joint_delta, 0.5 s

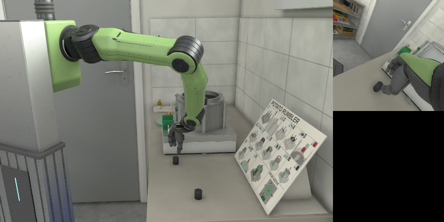R joints -57 90 102 21 52, 313 -370 836, 9 12 -99, 66 74 15, 42, tips 15 19 124, 24 76 126, 6 75 126, -10 40 66. Torso joints 734. Base. Camera -752 -857 1360, 86 42 -30, 44 -90 -2

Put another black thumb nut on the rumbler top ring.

R494489519457495501t499499500i500500500m500500500r500500500
